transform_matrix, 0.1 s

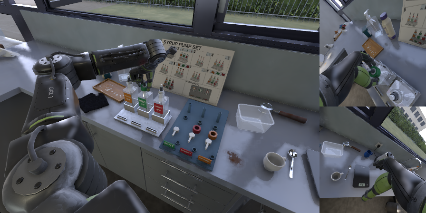R 585 -108 372, 0 0 -100, 100 0 0, 96, tips 15 -12 123, 21 106 124, 4 106 125, -13 107 122, -28 104 102. L 432 564 180, 1 0 -100, -3 -100 0, 39, tips 15 -20 124, 24 -73 126, 6 -74 125, -10 -40 65, -22 -39 60. Base. Head 48 41. Camera 80 65 581, 50 56 -66, 74 -67 0
right matrix: -0.001 1.000 -0.002 0.585 1.000 0.001 -0.002 -0.108 -0.002 -0.002 -1.000 0.372; gripper: 0.096; thumb: 0.015 -0.012 0.123; index: 0.021 0.106 0.124; middle: 0.004 0.106 0.125; ring: -0.013 0.107 0.122; little: -0.028 0.104 0.102
left matrix: 1.000 -0.027 0.009 0.432 -0.027 -1.000 -0.001 0.564 0.009 0.001 -1.000 0.180; gripper: 0.039; thumb: 0.015 -0.020 0.124; index: 0.024 -0.073 0.126; middle: 0.006 -0.074 0.125; ring: -0.010 -0.040 0.065; little: -0.022 -0.039 0.060
base: 0.000 0.000 0.000
head: 0.840 0.712

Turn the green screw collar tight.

right matrix: 0.000 1.000 -0.002 0.585 1.000 0.000 -0.001 -0.108 -0.001 -0.002 -1.000 0.371
left matrix: 0.914 0.406 -0.001 0.432 0.406 -0.914 0.006 0.563 0.002 -0.006 -1.000 0.178; thumb: 0.015 -0.019 0.124; ring: -0.010 -0.040 0.066; little: -0.021 -0.039 0.060
